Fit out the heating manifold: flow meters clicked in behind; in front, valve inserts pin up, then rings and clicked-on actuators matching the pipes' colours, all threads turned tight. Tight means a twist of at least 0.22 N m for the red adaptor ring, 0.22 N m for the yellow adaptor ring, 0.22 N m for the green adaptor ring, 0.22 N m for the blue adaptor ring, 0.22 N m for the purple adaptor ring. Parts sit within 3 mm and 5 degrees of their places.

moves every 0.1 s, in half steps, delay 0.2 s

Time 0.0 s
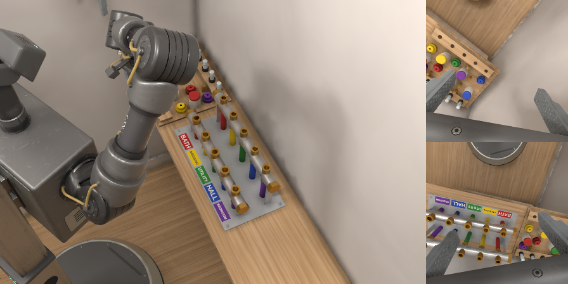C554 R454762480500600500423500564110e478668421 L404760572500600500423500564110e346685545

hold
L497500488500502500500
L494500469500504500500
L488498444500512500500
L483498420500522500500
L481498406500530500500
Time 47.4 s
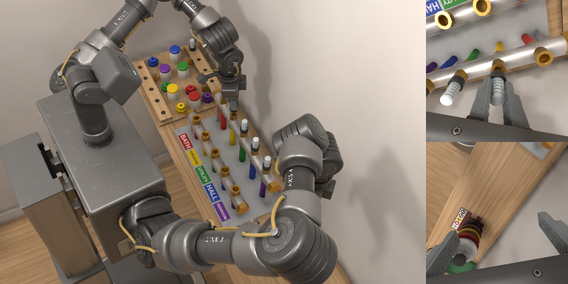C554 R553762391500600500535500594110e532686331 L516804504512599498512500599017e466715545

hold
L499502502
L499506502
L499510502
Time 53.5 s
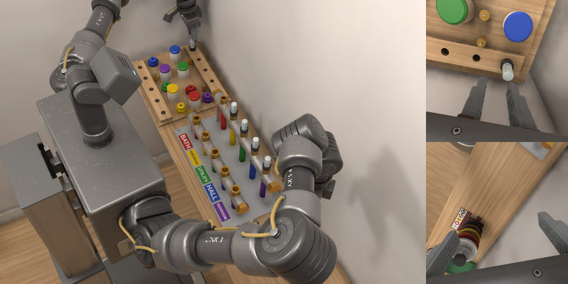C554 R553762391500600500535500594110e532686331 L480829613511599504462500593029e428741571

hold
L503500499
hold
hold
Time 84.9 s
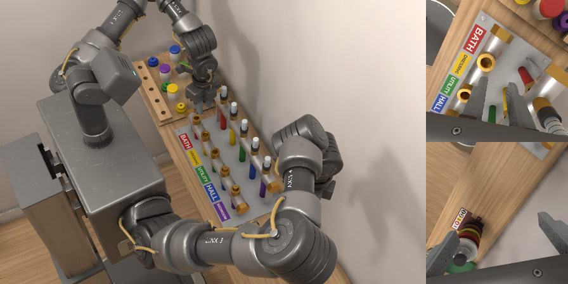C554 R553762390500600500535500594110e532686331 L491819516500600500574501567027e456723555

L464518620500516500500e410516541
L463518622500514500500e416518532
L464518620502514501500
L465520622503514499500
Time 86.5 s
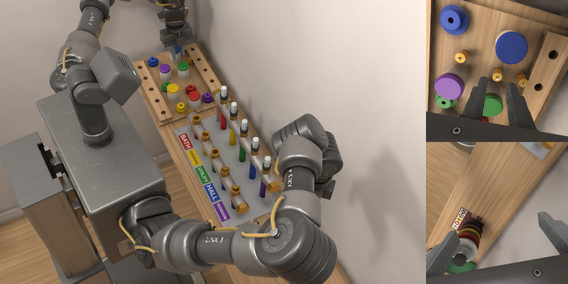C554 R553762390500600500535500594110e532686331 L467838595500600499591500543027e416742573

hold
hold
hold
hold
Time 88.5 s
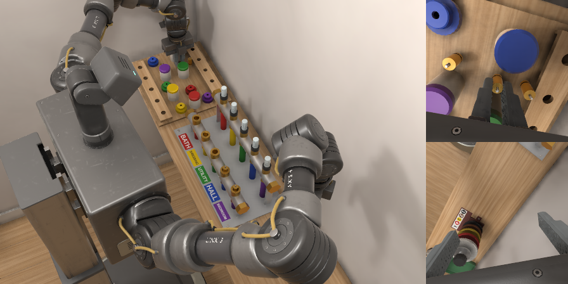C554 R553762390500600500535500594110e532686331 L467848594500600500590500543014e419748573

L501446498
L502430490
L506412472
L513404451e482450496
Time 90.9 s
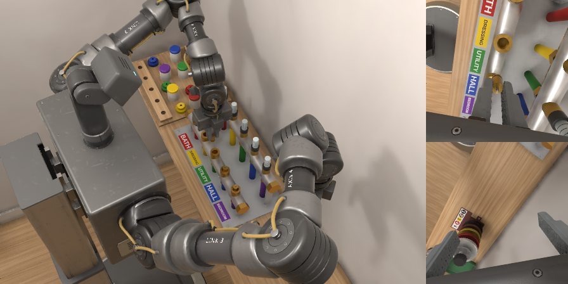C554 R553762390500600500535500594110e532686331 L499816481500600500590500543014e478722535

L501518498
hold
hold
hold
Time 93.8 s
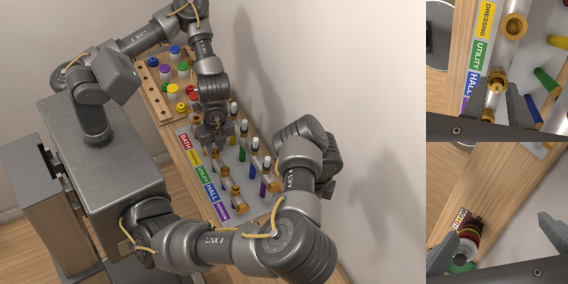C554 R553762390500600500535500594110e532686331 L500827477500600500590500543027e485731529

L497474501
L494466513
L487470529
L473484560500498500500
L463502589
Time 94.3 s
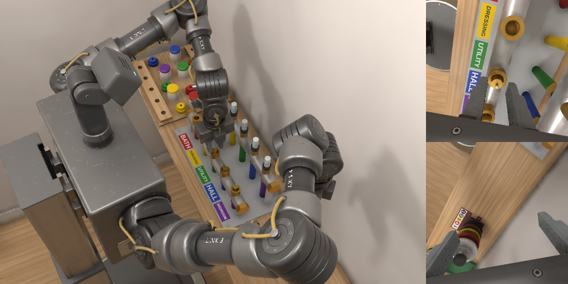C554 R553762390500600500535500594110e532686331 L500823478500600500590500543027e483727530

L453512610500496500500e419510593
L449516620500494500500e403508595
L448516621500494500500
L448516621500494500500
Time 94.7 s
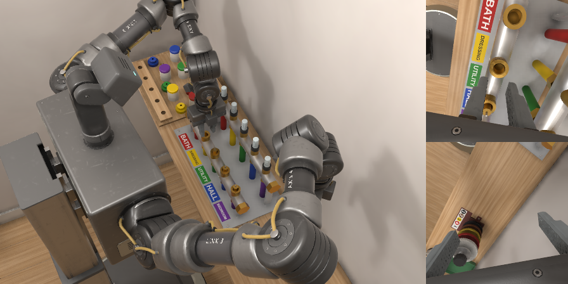C554 R553762390500600500535500594110e532686331 L493821494500600500590500544027e471727545

L449516620502492501500
L448518621502492501500
L448518621500494500500e380520549
L448518621500494500500e379516540
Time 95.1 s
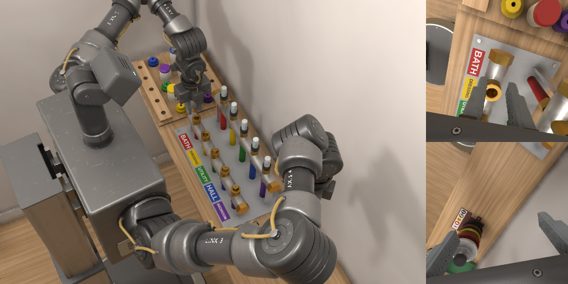C554 R553762390500600500535500594110e532686331 L482825520500600500587500549027e447731563

L448516621503494499500e392518526
L451516620503494499500e400520519
L451516620502494501500
L448516621502492501500
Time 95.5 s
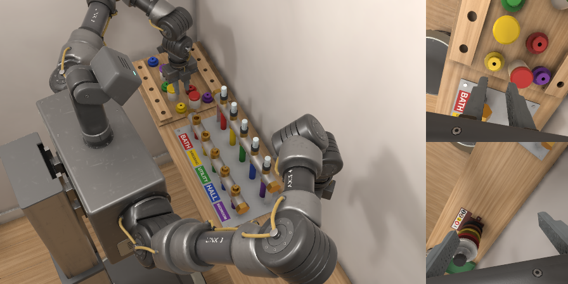C554 R553762390500600500535500594110e532686331 L471829545500600499585500552027e421735571

L448516621502492501500
L451518620500494500500
L455518611e468510499
L462518595503498499500
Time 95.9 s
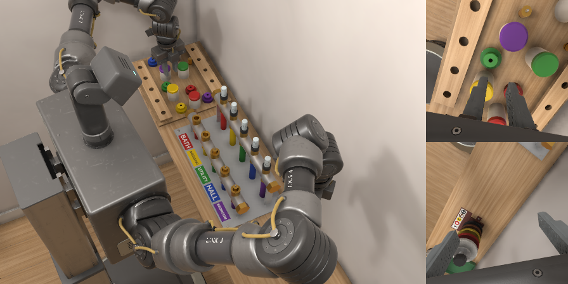C554 R553762390500600500535500594110e532686331 L460832571500600500582500557027e404740573

L475520566
L488520536
L495514515
hold
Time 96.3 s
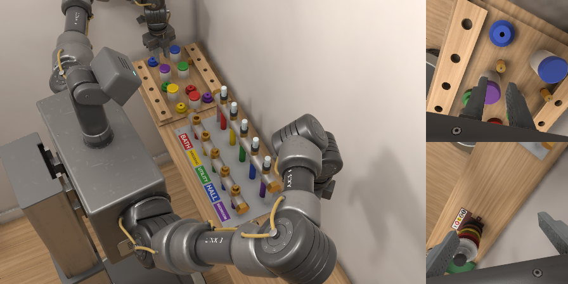C554 R553762390500600500535500594110e532686331 L452836589500600499581500558027e398742573

hold
hold
hold
L503518497
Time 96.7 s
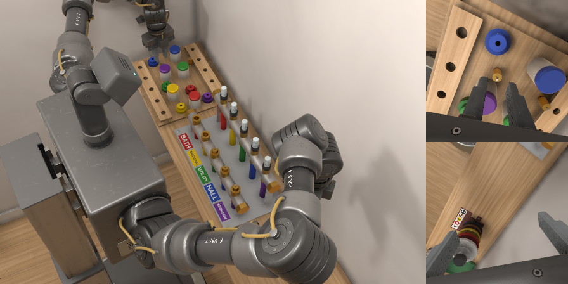C554 R553762390500600500535500594110e532686331 L451838592500600500581500558027e398743573

L505538498e514522502
L503548499499498502500e514526504
L503544499
L501526498
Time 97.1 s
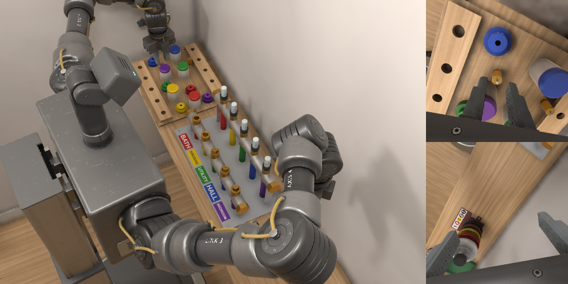C554 R553762390500600500535500594110e532686331 L451842592500600500581500558027e400745573

hold
hold
hold
L500500500500500500480
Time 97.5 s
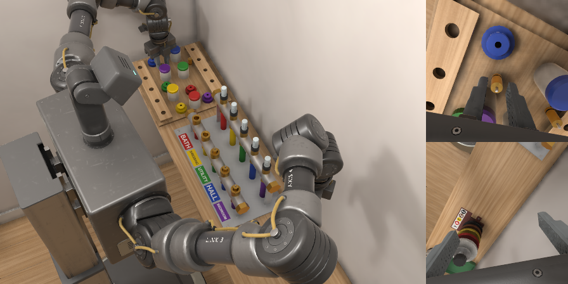C554 R553762391500600500535500594110e532686331 L451848592500600500581500559027e402748574

hold
hold
hold
hold
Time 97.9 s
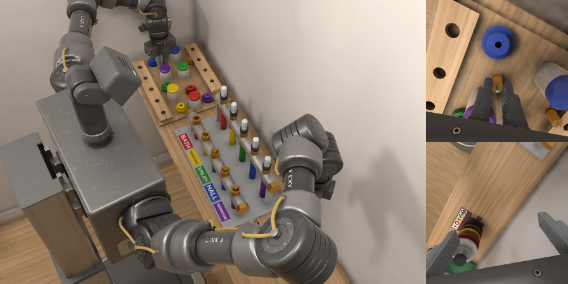C554 R553762390500600500535500594110e532686331 L451848592500600500581500559014e402748574

hold
L500484500
L500468500
L501446498
L503430493
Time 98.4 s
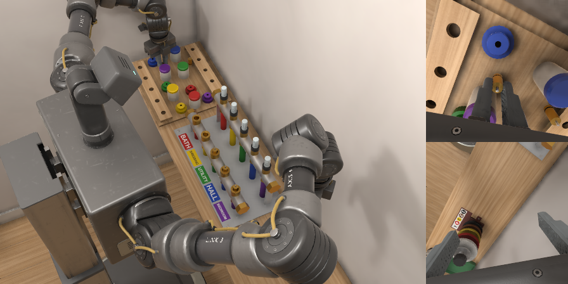C554 R553762391500600500535500594110e532686331 L451846592500600500581500559014e401748574

L513416480
L526410461500500500500
L544430436
L560456415e547470499
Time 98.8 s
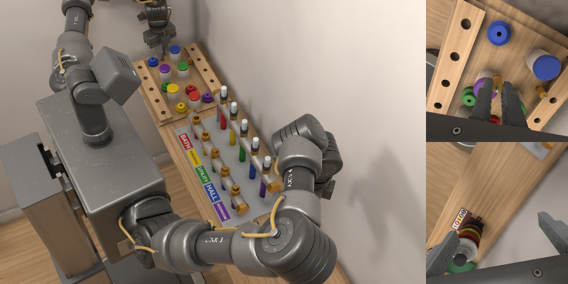C554 R553762390500600500535500594110e532686331 L453831589500600500581500559014e398743573

L567476398e565460496
L565486393e570464494
L564488386e576472492
L558490384e582478488
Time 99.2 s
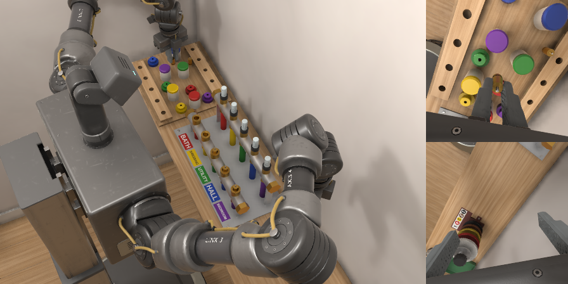C554 R553762390500600500535500594110e532686331 L465822571500600501581500559014e406736573

L555490382e586480484
L552490379e593482478
L547490379e595484472
L544490377e600482463
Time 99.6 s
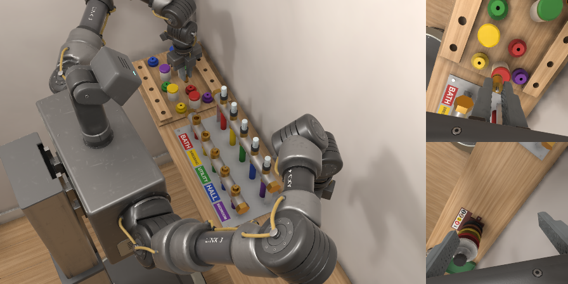C554 R553762390500600500535500594110e532686331 L478820547500600501581499559014e423731570

L540490376e604480454
L536488374e605480446
L531488376e602482438
L527490381e595486433
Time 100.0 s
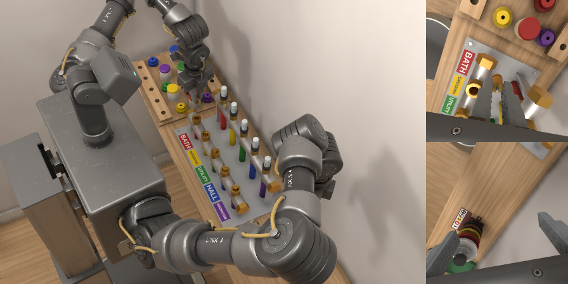C554 R553762390500600500535500594110e532686331 L487818521500600501581500559014e445727563

L521496398e580492437
L515506421e563500447
L509518456
L504526482
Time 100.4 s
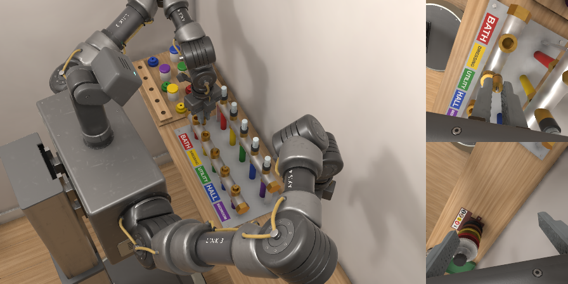C554 R553762390500600500535500594110e532686331 L492816498500600501581500559014e465723549

L499518497
hold
L500500500
hold
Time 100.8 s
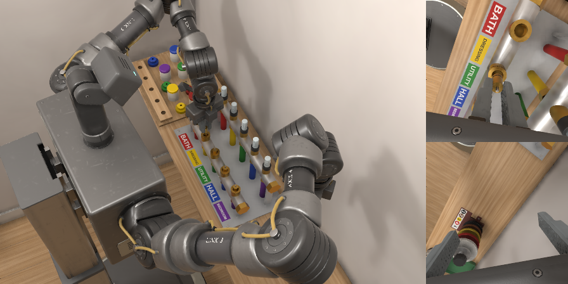C554 R553762391500600500535500594110e532686331 L493820494500600500581500559014e471726545

L500500500
L500502500
L500506500
L500510500
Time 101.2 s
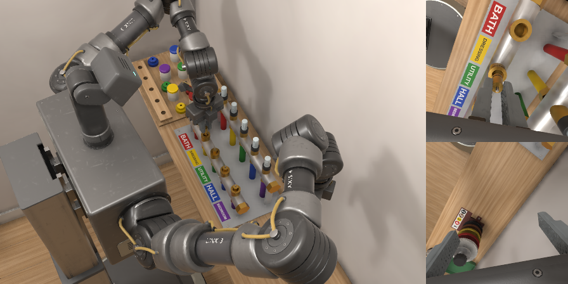C554 R553762390500600500535500594110e532686331 L493820494500600500581500559014e471726545

L500512500
L500514500
L500514500
L500516500
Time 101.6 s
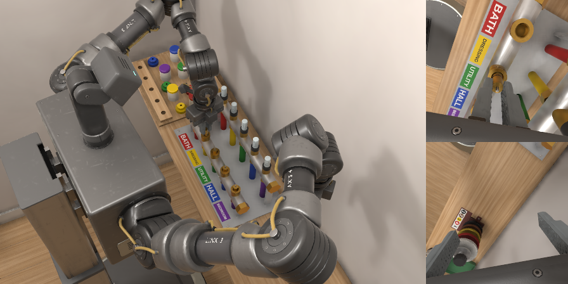C554 R553762390500600500535500594110e532686331 L493823494500600500581500559014e471728545

L500516500
L500516500
L500512500
hold
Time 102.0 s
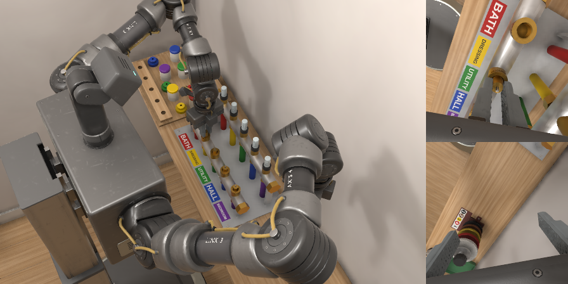C554 R553762390500600500535500594110e532686331 L493826494500600500581500559014e472731545

hold
L500500500
hold
hold
hold
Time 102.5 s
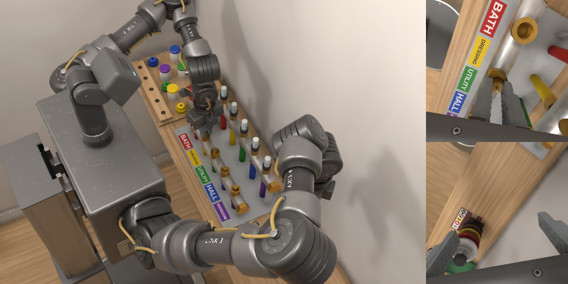C554 R553762390500600500535500594110e532686331 L493827494500600500581500559014e473732545

L500500500500500500513
hold
hold
hold
hold
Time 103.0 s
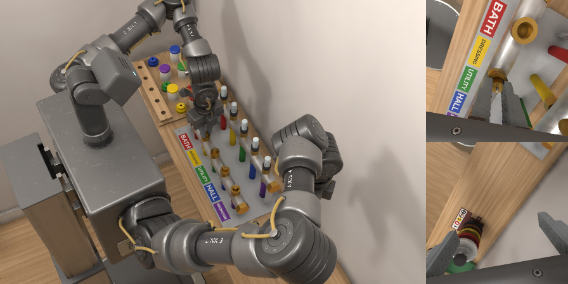C554 R553762390500600500535500594110e532686331 L493827494500600500581500559021e473732545

hold
L498486499
L499474502
L499468513
L494470528500498500500
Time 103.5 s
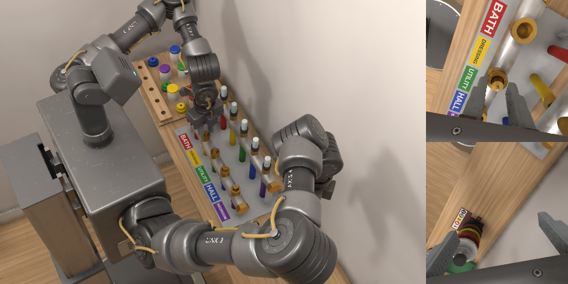C554 R553762390500600500535500594110e532686331 L493825494500600500581500559027e472731545

L488482561498490499500
L486498590496480498500
L485510614495468496500
L482516625495458496500e389522573
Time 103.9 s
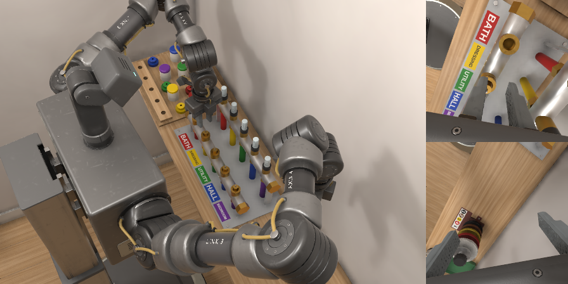C554 R553762390500600500535500594110e532686331 L492820503501600499578500563027e465727550

L481516627496452494500e387520562
L482514625497452492500e390522550
L483514628497452492500e392524542
L483514626497452492500e403526531
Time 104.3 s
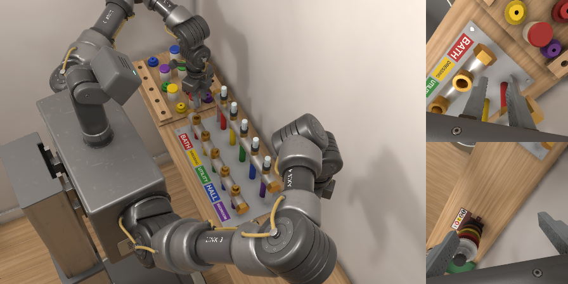C554 R553762391500600500535500594110e532686331 L488823529505600496555500583027e443732565

L482516630497450492500e413526523
L483516628499452493500e427522516
L484514629500452491500e439520510
L485514627501452492500e451516507
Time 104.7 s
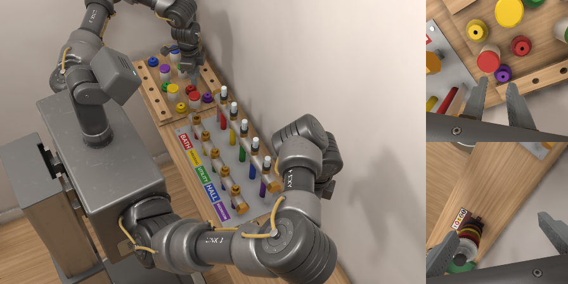C554 R553762390500600500535500594110e532686331 L484826555512599496523501597027e422737572

L484514629501450492500
L483516626501454492500
L485526612503464493500
L489536589502476495500
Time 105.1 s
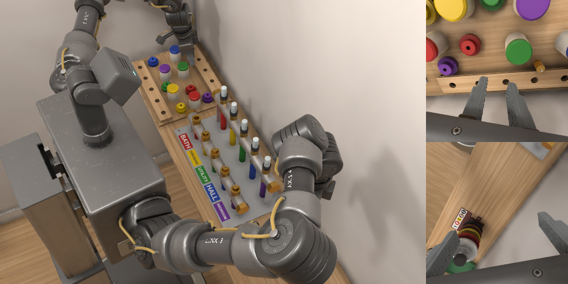C554 R553762390500600500535500594110e532686331 L481829579517599501492501600027e411741573

L495538557502488496500
L500532524503496499500
L504520506
hold
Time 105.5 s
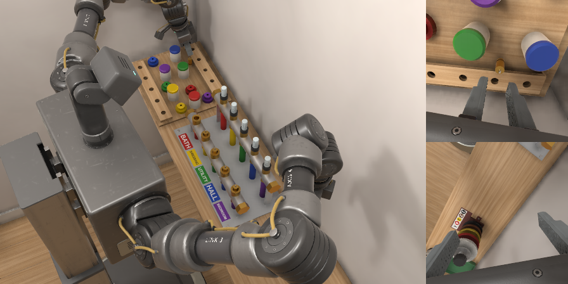C554 R553762391500600500535500594110e532686331 L477837599520598505473501596027e410746574

L501500498500500500500
hold
L501502498
L499518497
L499536497
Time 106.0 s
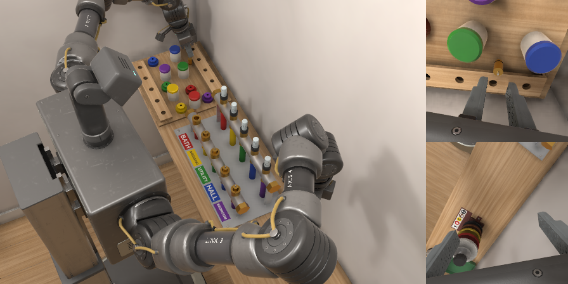C554 R553762390500600500535500594110e532686331 L478838599520598506473500596027e411747574

L498544499e509514500
L500542500
L500524500
L500508500
